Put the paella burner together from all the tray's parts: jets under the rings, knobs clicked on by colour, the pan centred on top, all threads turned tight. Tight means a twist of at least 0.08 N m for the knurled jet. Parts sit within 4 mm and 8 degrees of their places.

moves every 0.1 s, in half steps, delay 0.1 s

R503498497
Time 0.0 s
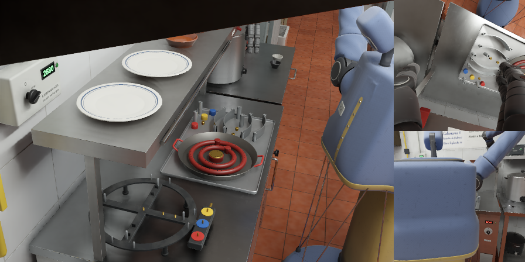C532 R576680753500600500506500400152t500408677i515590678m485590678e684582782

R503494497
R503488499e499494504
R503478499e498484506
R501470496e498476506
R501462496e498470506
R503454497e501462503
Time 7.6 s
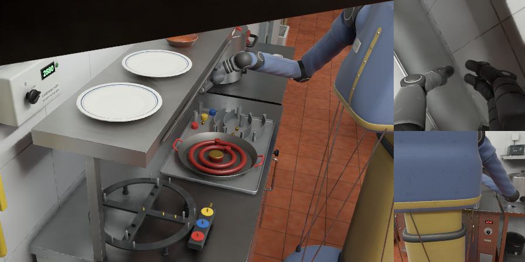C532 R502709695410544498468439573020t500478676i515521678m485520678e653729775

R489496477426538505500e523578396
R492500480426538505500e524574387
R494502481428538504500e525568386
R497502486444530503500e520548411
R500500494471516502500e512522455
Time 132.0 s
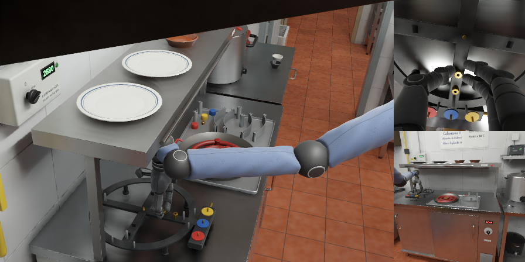C532 R485753533500600500518500598014t500479677i515516678m485515678e605696533

Ri500501500m500495500
Rm500495500
Rm500495500
Rt500510496i500492497m500493497
Rt500521491i500484494m500485493
Rt500529486i500479491m500479489
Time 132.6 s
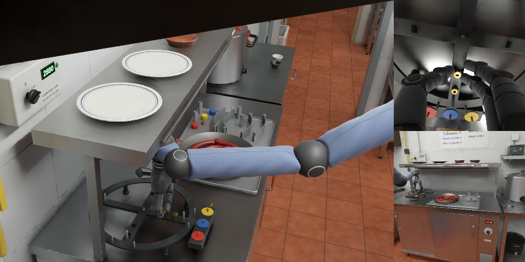C532 R485753534500600500518500598010t500480676i515513677m485512679e605696533

R504494499500512500500t500524489i500486494m500479490
R506494502500536500500t500523489i500492497m500478490
R507494505500552500500t500523489i500496499m500476489
R507494505502558501500t500524488m500475488e491488490
R507494505502556501500i500496498e498498493
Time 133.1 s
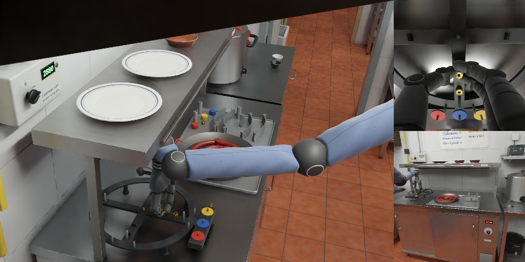C532 R485753533501600500543500590000t500485675i515497671m485512678e603694533

R509494505500552500500e496496492
R509494503500538500500e495492492
R508494503500520500500
hold
hold
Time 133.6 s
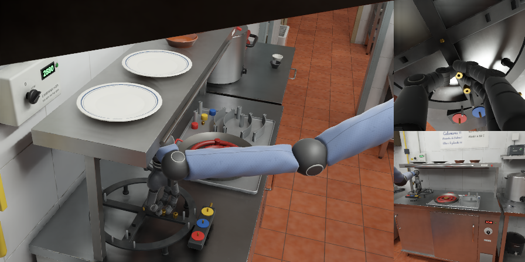C532 R485753534501600500570500571000t500485675i515497671m485512678e603695533

Rt500518492i500497499m500481492
Rt500506498i500499500m500493498
Rt500499500i500501500m500501500
Rt500498500i500503500m500502500
Rt500498499i500504500m500504500
Rt500498499i500505501m500505500
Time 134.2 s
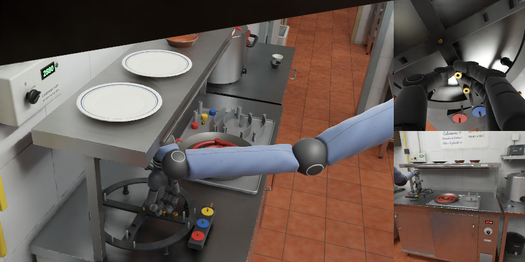C532 R485753534501600500570500571004t500480676i515499671m485514678e604695534

Rt500495500i500515504m500507500
Rt500494500i500517505m500506500
Rt500495501i500515505m500506500
Ri500510504m500503500
Rt500500501m500501500
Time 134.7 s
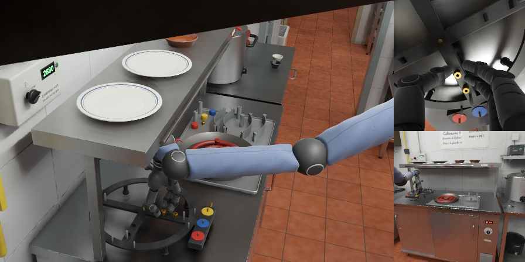C532 R485753534501600500570500571023t500474676i515517677m485522678e604695534

Rt500503500i500503501m500499500
Ri500502500
Rt500503500
Ri500501500
R504490499
R504476499t500502500e497496501
R506462500t500501500e499498515
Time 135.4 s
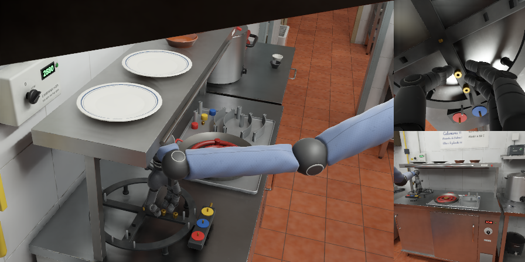C532 R485752534501600500570500571021t500477677i515521678m485521678e604695535

R520468509500500489500e494490523
R531484520499492480500e494488523
R520494520495454483500e499496504
R499498515490412492500
R485498505487390500500
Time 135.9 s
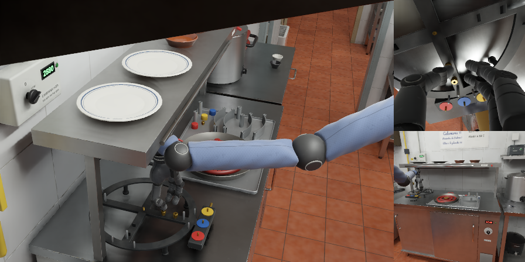C532 R488748538511599500543495590020t500478677i515521678m485521678e605696540

R482498502487386502500
R482498498487386502500
R481498493487386502500
R484500490486388503500
R486498486484388503500
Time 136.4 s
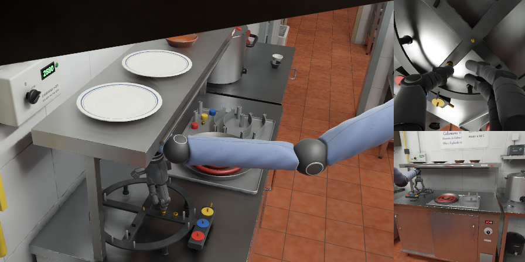C532 R483749537511599500442506582020t500478677i515521678m485521678e605697535

R489498483487388502500
R493496478487386502500
R498498476487386502500
R500496477485388501500
R506496479485386501500
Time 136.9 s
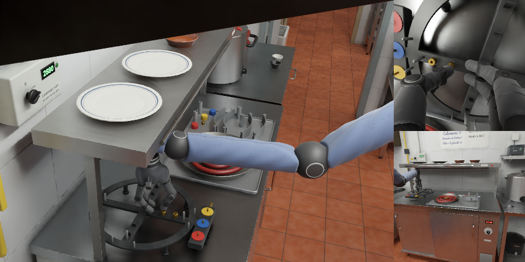C532 R480749532511599500401511490020t500478677i515521678m485521678e605696531

R509494480487394502500
R509496486491434501500
hold
R503496499
R503496499500500500500
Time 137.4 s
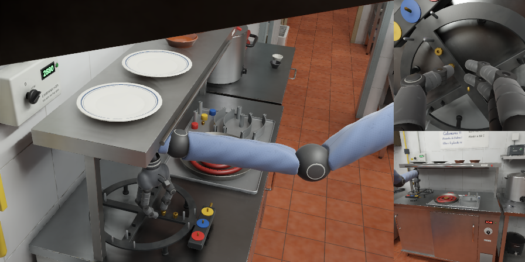C532 R481749529510599500419508442020t500478677i515521678m485521678e605697529

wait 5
R503496497
hold
hold
hold
R501506496
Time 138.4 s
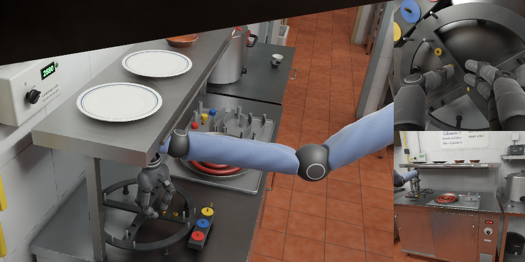C532 R481749529510599500419508442020t500478677i515521678m485521678e605697529

R501512498502508501500
R498512506506548500500
R495512515511592500500
R497512520513614500500
R503510520515620501500t500499501
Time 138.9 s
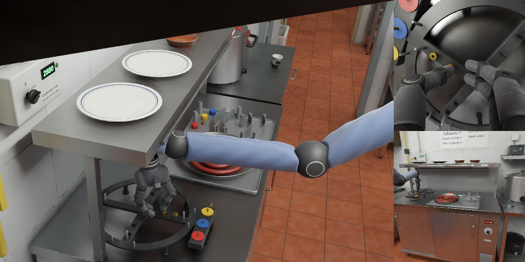C532 R480750532511599500401511494020t500478676i515521678m485521678e604695531

R510510521515620501500t500499501
R514508520514620503500t500499501
R518508515516620504500
R521508512518620502500
R523508506517620500500
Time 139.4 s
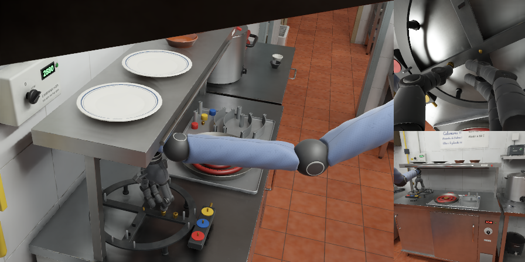C532 R483749537511599499449507586023t500476677i515521678m485521678e605696535

R524510504517620500500
R525508501517620500500t500502500
R524506498518612498500
R517498500513572498500t500503500
R507486498508528501500
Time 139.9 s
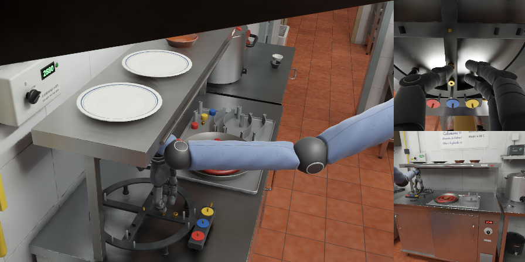C532 R488749537510599499540497592023t500475677i515521678m485521678e605696539

R492490486502506511500t500504500
R480494473501500520500t500505499
R487506476503500516500t500501499
R497510490
R503518499t500498500
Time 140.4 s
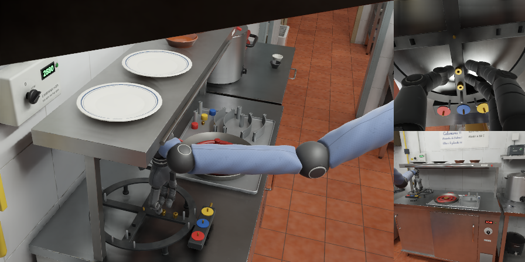C532 R485750534500600500543500590019t500479676i515521678m485521678e607699535

R504518499
R504510499
hold
hold
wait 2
Rt500505500i500496500m500495500
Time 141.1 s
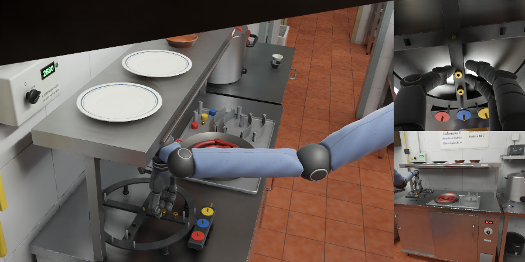C532 R485753533500600500543500590021t500478677i515521678m485521678e608700534

hold
Rt500505500i500495500m500495500
Rt500500499i500495500m500495500
Rt500499500i500495500m500495500
Ri500495500m500495500
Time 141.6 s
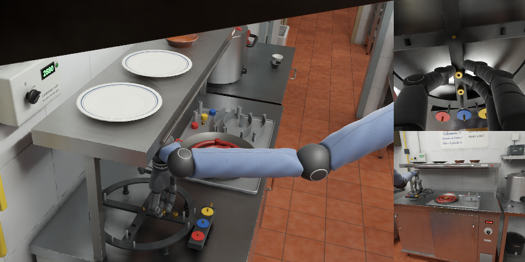C532 R485753533500600500543500590011t500480677i515514678m485514678e608700534

Ri500495500m500499500
R503496499i500495500
Ri500495500
Rt500511496i500494497m500491497
Rt500519492i500489494m500485494
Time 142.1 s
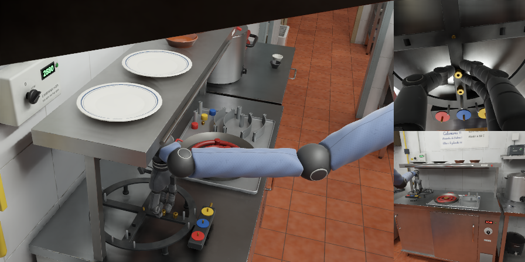C532 R485753534500600500543500590007t500481677i515507678m485513678e608700534

Rt500514494i500494496m500488495
R504496499500512500500t500512495m500488495
R506496502500534500500t500512495i500499500m500486495
R506494502500552500500
R506494502500558500500t500513495i500498500
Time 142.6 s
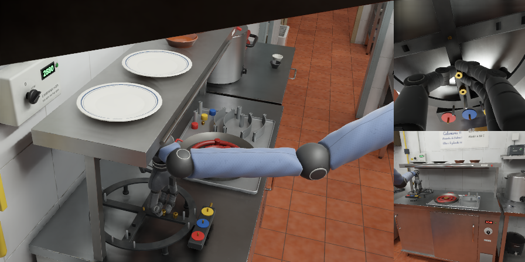C532 R485753534500600500561500579000t500484676i515500674m485512678e606698534

R506496500502556501500t500515494i500497499m500484494
R506496500502552501500m500483493
R506496500500538500500t500517493i500496498m500481492
Rt500520491i500495497m500479490
Rt500522489i500493496m500477489
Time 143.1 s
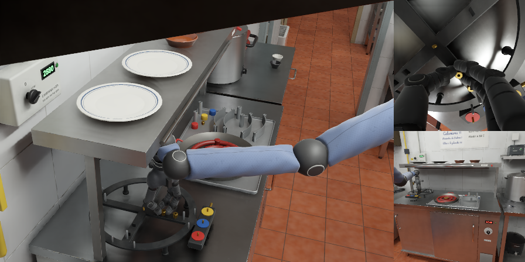C532 R485753534500600500586500551000t500485676i515498673m485513678e604695534

Rt500524488i500492496m500474488
Ri500492496
Rt500513495i500497499m500486495
Rt500499500i500501500m500500501
Rt500498500i500503500m500502500
Rt500497500i500504500m500503500
Rt500497500i500505501m500504500
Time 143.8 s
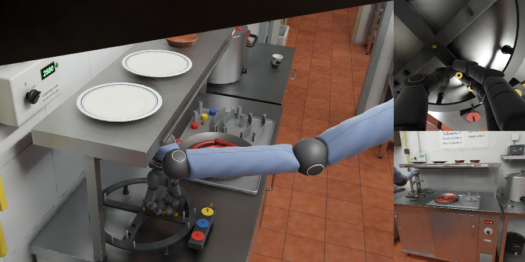C532 R485753534500600500586500551001t500482676i515498672m485514679e604695534

Rt500494500i500514503m500508500
Rt500492500i500517504m500509500
Rt500492501i500516504m500508500
Rt500493501i500511503m500506500
hold
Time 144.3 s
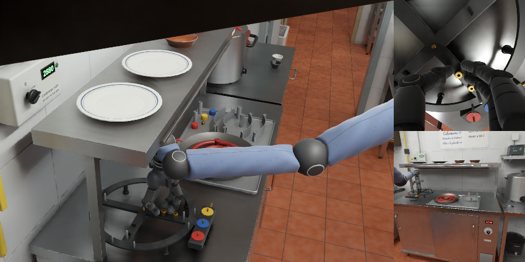C532 R485753534500600500586500551022t500475676i515516676m485523678e604695534

Rt500499500m500500499
Rt500509498i500496499m500492498
Rt500519494i500488496m500485496
Rt500527489i500481492m500479493
Rt500519491i500486494
